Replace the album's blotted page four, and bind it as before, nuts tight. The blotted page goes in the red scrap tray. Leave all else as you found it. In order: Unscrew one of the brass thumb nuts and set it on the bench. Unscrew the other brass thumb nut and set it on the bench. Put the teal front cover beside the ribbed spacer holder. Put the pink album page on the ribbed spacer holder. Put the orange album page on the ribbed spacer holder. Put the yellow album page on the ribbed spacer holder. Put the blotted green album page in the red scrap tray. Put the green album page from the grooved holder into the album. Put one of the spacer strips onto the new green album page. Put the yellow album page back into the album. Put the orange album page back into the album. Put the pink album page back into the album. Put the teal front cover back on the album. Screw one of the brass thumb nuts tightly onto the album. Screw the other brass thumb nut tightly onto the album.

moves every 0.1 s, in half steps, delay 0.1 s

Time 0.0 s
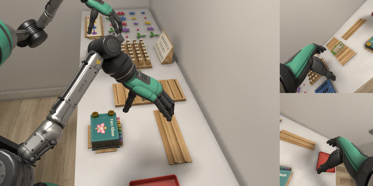C539 R508621381500600500600500493096t515488623i521606624m504606625r487607622l472604602e440604316 L468613487501600500400501507096t515512623i521394624m504394625r487393622l472396602e388625506

hold
B500503501
B499510505
B498520510
L499502508 B498530514
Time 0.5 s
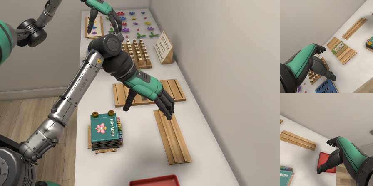C539 R508621386500600501600500494096t515488623i521606624m504606625r487607622l472604602e441604321 L467612491500600501400500505096t515512623i521394624m504394625r487393622l472396602e386625510

B497538518
B496544521
B495548523
B496550523
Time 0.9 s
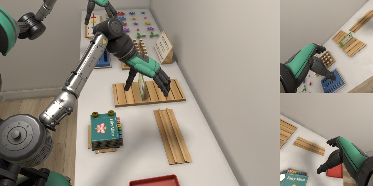C539 R507621415500600500600500500096t515488623i521606624m504606625r487607622l472604602e444605345 L460613517500600501400500499096t515512623i521394624m504394625r487393622l472396602e378625530

B496549524
B496547523
B496543521
B496538518
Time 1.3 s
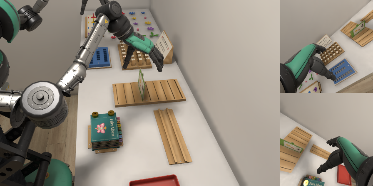C539 R504621446500600500600500507096t515488623i521606624m504606625r487607622l472604602e446604371 L450613545501600500400501492096t515512623i521394624m504394625r487393622l472396602e368625552

B497530514
B498520510
B499510505
hold
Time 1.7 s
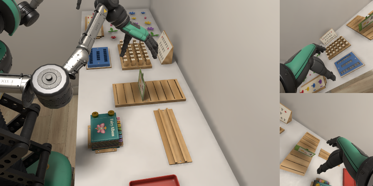C539 R501621461500600499599500510096t515488623i521606624m504606625r487607622l472604602e446604384 L444613558501600500401501489096t515512623i521394624m504394625r487393622l472396602e362625561

hold
R499498496
hold
hold
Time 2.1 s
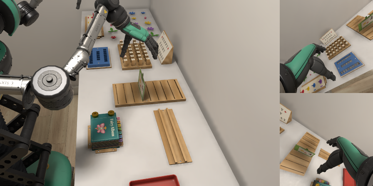C539 R502621459500600500599500510096t515488623i521606624m504606625r487607622l472604602e446604383 L444612556500600501401501489096t515512623i521394624m504394625r487393622l472396602e362625561

hold
hold
hold
hold
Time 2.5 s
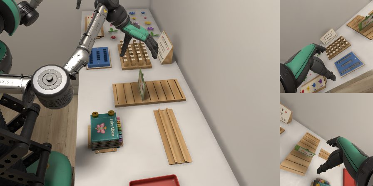C539 R502621459500600500599500510096t515488623i521606624m504606625r487607622l472604602e446604384 L444612557500600501401501489096t515512623i521394624m504394625r487393622l472396602e362625561

hold
Lm500502500
Li498500500m500519499r500511501l500502501
Li496500500m500544485r500542494l502524507
Li495500500m501555462r502564467l506554496
Lm502542456r503552448l507562468
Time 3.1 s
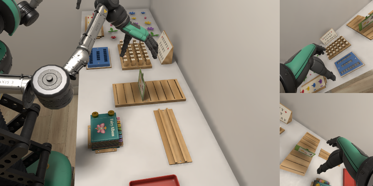C539 R502621459500600500599500510096t515488623i521606624m504606625r487607622l472604602e446604384 L444612557500600501401501489092t515512623i519394624m504415623r487409622l472402605e362625561

Li498500500m502519468r502525456l504538454
Lm501504487l502512462
Lm501501494r500500495l500500484
Lm500500495r500499495l501500494
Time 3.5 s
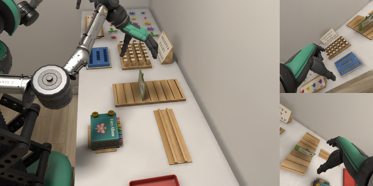C539 R502621459500600500599500510096t515488623i521606624m504606625r487607622l472604602e446604384 L444612557500600501401501489072t515512623i516395624m506456579r490461571l478461563e362625561

Rm500498500 Ll500500498
Ri498500500m500481499r500489501l500498501 Lm500500498
Ri496500500m500456485r500458494l502476507
Ri495500500m502444462r502436467l506446496
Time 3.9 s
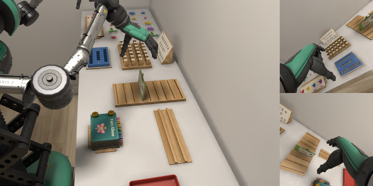C539 R502621459500600500599500510096t515488623i520606624m504595625r487600622l472603603e446604384 L444613557500600501401501489072t515512623i516395624m506456574r490460567l478461560e362625561

Rm502458456r503448447l507438468
Ri498500500m502482468r502476456l504462454
Rm501496486l502488462
Rm500499494l500500484
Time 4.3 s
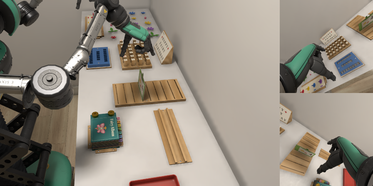C539 R501621459500600500599500510072t515488623i516604624m506544580r490539572l478538570e446604384 L444612557500600501401501489072t515512623i516395624m506456574r490460566l478461560e362625561

Ri500499500m500500496r500501495l501500494
R491510482506500500500t500506501i500494501m500500497 L505506480497504501500t500494501i500505501
R479524457514498503500t500511501i500489501 L513518452490510503500t500489501i500511501
R470540430524496504500t500512501i500485501 L521528423486516504500t500489501i500511501
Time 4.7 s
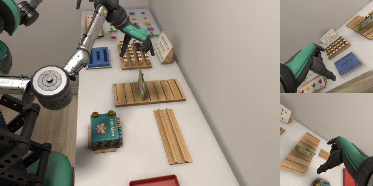C539 R500623457500600503599500510066t515491624i516601625m506544575r490540567l479539559e445608377 L445614554500600499400500491067t515509624i516398625m506456574r490460566l478461560e363625561

R461552412530496504500t500513500i500486500 L527534401483520507500t500487500i500512500
R456560404532496505500t500512500i500494500 L530538392481522506500t500487500i500513500
R454560401533496508500t499506500i499496500e419556363 L530540392479522505500t500487500i500513500
R454560403533494508500t500503500i500497500 L530542392479524505500t500487500i500513500
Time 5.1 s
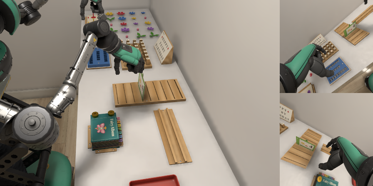C539 R492634439497597525599500513044t515507624i516587625m506544575r490540566l479539559e433623349 L451622533494599487400495506042t515493624i516415625m506456574r490460566l478461560e366624561

R454560403534494506500t500507500i500490500m500500498r500500498l500501499 L531542390479524505500t500488500i500512500
R454562401534496506500t500502500i500499500m500500499r500499500l500500501 L531542390479522505500t500490500i500505500e553522483
R455562399533496508500r500499500l500500501 L531542390478522507500t500498500i500504500e564540470
R455556406533494508500m500500501r500500501l500500501 L533542389479522505500t500498500
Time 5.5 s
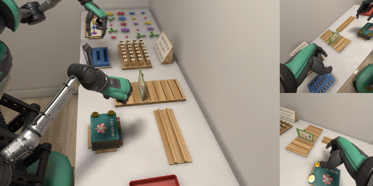C539 R482647419492588547599500517037t515511624i515581625m506544573r490540566l479539559e407623324 L457631509486595474403492524023t515479624i516426625m506456574r490460566l478461560e377628558

R460548416530494506500 L533540389479522505500t500498499i500504499
R469544432524498504500 L532542391479522505500t501483496i501517496m500500498r500500497l501499498
R481544453516500502500 L532542391479524505500t500497500i500503500m499500500r500500499l501500500
R490534473510500501500 L534542391479524505500t501486497i501512497m500500498r500499498l500500499
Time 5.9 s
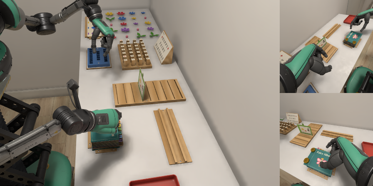C539 R474656405487577562598500520039t515510624i515584625m506544574r490540566l478539560e393611314 L463639488477591464408492539016t515475623i516432624m506456574r490460566l478461559e388636550

L534542391479522505500t499508502i499491502m500500501r500500501l500500501
L533540389479520505500
L531538388479522505500
L530534396481520506500m500500501
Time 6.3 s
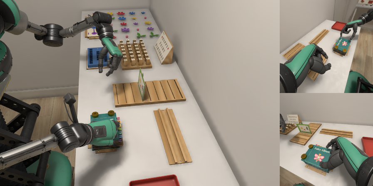C539 R473660401486574566598500520039t515510624i515584625m506544574r490540566l478539560e390609313 L470649461464582455418495557017t515475624i515431625m506457574r490460566l479461559e403645531

L529530406482518504500
L526526414484516503500
L525524418484516503500
L520528431487514502500
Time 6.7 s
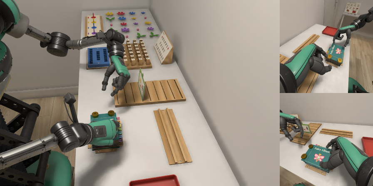C539 R473660402486574565598500520039t515510624i515584625m506544574r490540566l478539560e391609313 L476655440454574451428500569020t515478624i515429625m506457574r490460566l479461559e411646516

L514534448490510503500
L509528469
L504512489498500499500
hold
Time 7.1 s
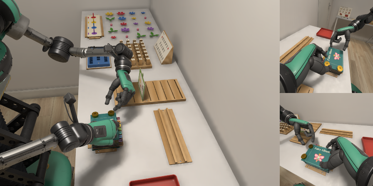C539 R473660401486574565598500520039t515510624i515584625m506544574r490540566l478539560e391609313 L479661431449571450432503573020t515478624i515429625m506457574r490460566l479461559e414646509

hold
R498500499
hold
R500504500
R501520503500498500500
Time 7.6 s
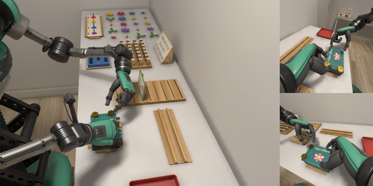C539 R473660401486574566598500520039t515510624i515584625m506544574r490540566l478539560e390609313 L479661431450571450432503573020t515478624i515429625m506457574r490460566l479461559e414646509

R501534503
R500534500
R501524498
R500512500
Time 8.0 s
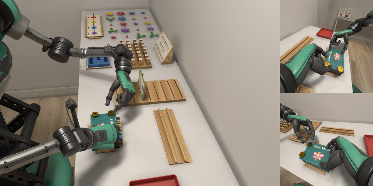C539 R473666402486574565598500521039t515510624i515584625m506544574r490540566l478539560e391612314 L479661431450571450432503573020t515478624i515429625m506457574r490460566l479461559e414646509

hold
Ri499501500 L500500500
Rt498500500
L500504500
L501524498
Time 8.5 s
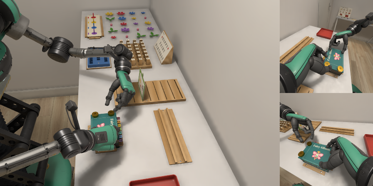C539 R473667402486574566598499521040t516509624i516584625m506544574r490540566l478539560e391613314 L479661431450571450432503573020t515478624i515429625m506457574r490460566l479461559e414647509

Rt497501500 L501542498
L499540497
Ri498501500 L501528498
Rt496501500i498502500 L501512498
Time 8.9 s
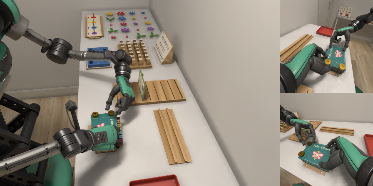C539 R473667402486574566598500521040t516509624i516584625m506544574r490540566l478539560e391613314 L478668430450571450432503573020t515478624i515429625m506457574r490460566l479461559e412648508

L500508500
hold
Lt501495500i499501501
Lt500490500i499507501
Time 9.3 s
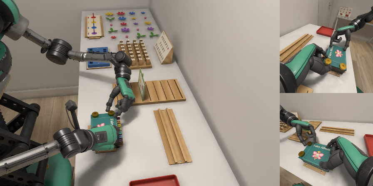C539 R473666402486574566598500521040t516510624i515584625m506544574r490540566l478539560e391613314 L479668430450571450432504573019t515477624i516430625m506457574r490460566l479461559e412648508

Rt496500500 Lt500487500i499510500
L498508499501500503500t500494500i500508500
L498510499t501490496i501511496m500500499r500500499l500500499
Lt503477491i503522491m500500497r500500497l500500497
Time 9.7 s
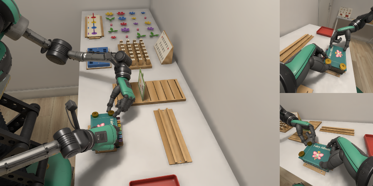C539 R473666402486574566598500521040t515510625i515584625m506544574r490540566l478539560e391613314 L479668430450570449432505573010t514472625i516436626m506457574r490460566l479461559e412648508

Lt505464483i506532483l501500497
L500508500t505463482i505532483m500500497r500500497
Lt505462482i506533483m500500497r500500497l501499498
Lt506462482m500500497l501499498
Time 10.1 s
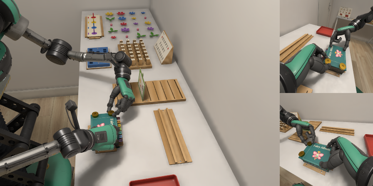C539 R473666402486574566598500521040t515510625i515584625m506544574r490540566l478539560e391613314 L478668430450570449432504573007t514469624i517438624m506456570r490460562l479461556e412648508

Rt496500499 L500508500502496501500m500500497r500500497l500500498
Ri500501500 L499508502502484501500m500500497r500499497l500500498
L499508502502472501500
L499508504502468501500m500500497r500499498l500499498
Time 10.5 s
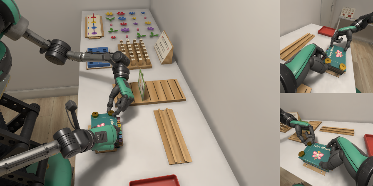C539 R473666402486574566598499521040t515510624i515585625m506544574r490540566l478539560e391613314 L478668430455571445425504566007t513469624i517438625m507456567r490459559l479460553e409651510

Rt495499500 L499508504501466503500
L499508504501464503500t508464483m500500497r500499498l500499498
L499508504500464500500
Ri499499500 L499508502500466500500
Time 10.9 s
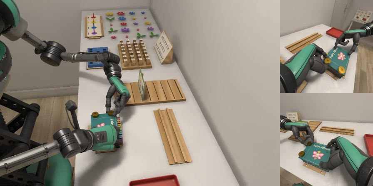C539 R473666402486574566598500521040t515510624i515585625m506544574r490540566l478539560e391613314 L478668431470570436411504546007t513468623i517437625m507456564r490459557l478459551e401656515

Rt495499500 L497508501502466501500m500499499r499499499l500499499
Ri500499500 L497508501502464501500i506535482
L498510499500466500500
L499510497
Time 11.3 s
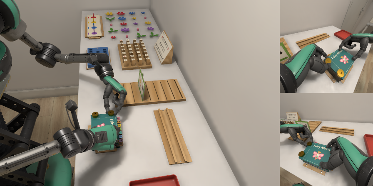C539 R473666402486574565598500521040t515509624i515585625m506544574r490540566l478539560e391613314 L478668431485571431403503524007t513469623i516437625m507455563r490458556l478458551e394659516

L499510497500492500500
L501510496
hold
Rt496500500
Rt497500500 Lt506468486i506530485r500499500
Lt502486496i502514496
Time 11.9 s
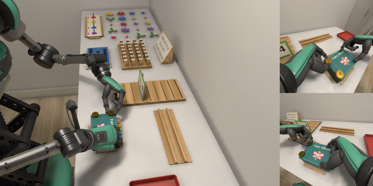C539 R473666402486574565598500521041t515509624i515584625m506544574r490540566l478539560e391613314 L478668431487571431402503522008t514469624i515437625m507455563r490457556l478458551e393660516

Rt498500500 Lt500501500i500499500r500501500
Lt500501500i500499500r500501500
Lt500502500i500498500
Rt498500500 Lt500502500i500498500
Lt500505500i500496500m500500501l500500501
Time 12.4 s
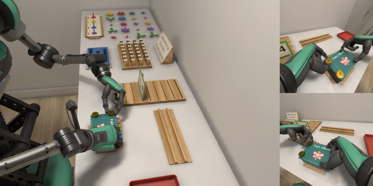C539 R473666402486574565598500521041t515508624i515584625m506544574r490540566l478539560e391613314 L478668431487571430402504521011t514471623i515434625m507455563r490458556l478458550e393660516

Rt499501500 Lt500508501i500495500m500501505r500501504l500501501
Lt500508501i500497500m500501506l500501504
Lt500507501m500500506r500501507l501502506
Lt500506501m500500506l501501504
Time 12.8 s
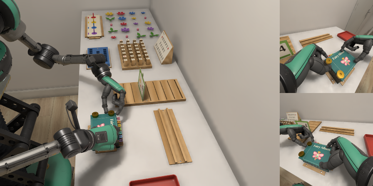C539 R473666402486574565598500521041t516508624i515584625m506544574r490540566l478539560e391613314 L478668431487571430402504521018t515476624i515430625m507456568r490459560l478459554e393660516

Rt499502500 L500508494500518500500m500500505r500500504
Ri499501500 L503508492500540500500t500504501m500500502l500500502
Rt500502500 L506506494500552500500t500503501i500499500m500500502r500500502
L508502494500554500500t500496500i500503500l501501503
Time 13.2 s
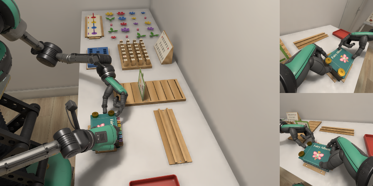C539 R473667402486574565598500521040t516509624i515584625m506544574r490540566l478539560e391613314 L478669431471571435410503543023t515481625i515430625m507456573r490459564l478460558e400655516

L505502493500556500500t500491499i500507499m500500499r500500499l501501500
R498508499 L503502492498556499500t501491499l501500499
Ri499502500 L499502491498538499500t500494499i501507499m500500497r500500498
L494504494500518500500t500495499i501509499
